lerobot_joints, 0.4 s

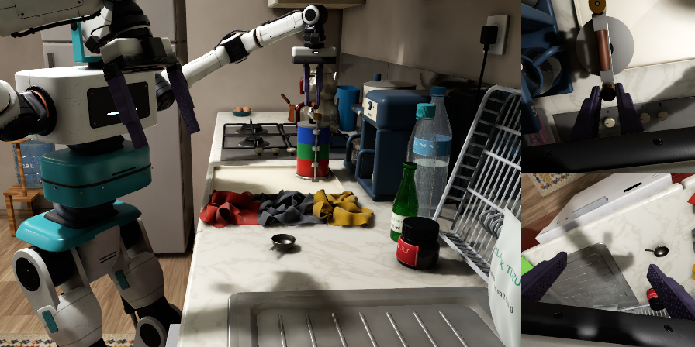R joints 139 45 -109 96 -72 88 -133, 508 -240 270, 38 0 -93, 0 100 0, 128. L joints 141 60 -126 67 108 -109 126, 447 509 229, 0 0 -100, -83 -55 0, 23. Torso joints 336. Base. Camera 1061 -867 446, -48 83 -29, 86 50 0
{"right_j1.pos": 138.7, "right_j2.pos": 45.2, "right_j3.pos": -109.4, "right_j4.pos": 95.8, "right_j5.pos": -71.6, "right_j6.pos": 88.3, "right_j7.pos": -133.1, "right_grip.pos": 100, "left_j1.pos": 141.5, "left_j2.pos": 60.1, "left_j3.pos": -125.7, "left_j4.pos": 67.4, "left_j5.pos": 107.6, "left_j6.pos": -108.8, "left_j7.pos": 126.0, "left_grip.pos": 18, "t1.pos": 335.7, "forward.pos": 0.0, "left.pos": 0.0, "turn_left.pos": 0.0}

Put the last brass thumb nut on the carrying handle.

{"right_j1.pos": 138.7, "right_j2.pos": 45.2, "right_j3.pos": -109.4, "right_j4.pos": 95.8, "right_j5.pos": -71.6, "right_j6.pos": 88.3, "right_j7.pos": -133.1, "right_grip.pos": 100, "left_j1.pos": 141.4, "left_j2.pos": 60.4, "left_j3.pos": -125.7, "left_j4.pos": 67.9, "left_j5.pos": 107.5, "left_j6.pos": -108.5, "left_j7.pos": 126.2, "left_grip.pos": 0, "t1.pos": 335.7, "forward.pos": -0.1, "left.pos": 0.0, "turn_left.pos": 0.0}
